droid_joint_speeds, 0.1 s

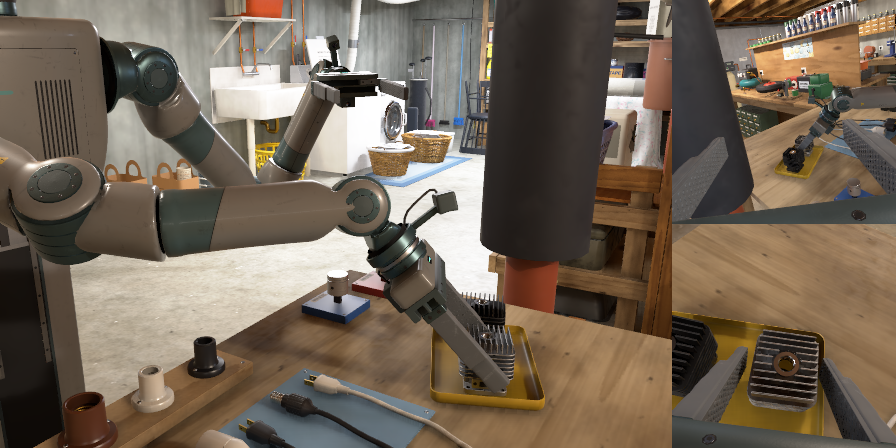R joints 69 -14 -65 42 -140 54 22, 837 235 918, 55 36 -75, 55 -84 0, 80. L joints -7 39 71 124 -71 82 -25, 401 528 1205, 87 -49 -7, -50 -87 -1, 128. Torso joints 732. Camera 1157 -411 1298, -64 71 -28, 74 67 0

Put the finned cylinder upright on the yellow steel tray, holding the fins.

[0.03, 0.29, 0.00, 0.75, -0.05, 0.45, 0.30, 0.38, 0.00, 0.00, 0.00, 0.01, 0.00, 0.00, 0.00, 0.00, 0.000]
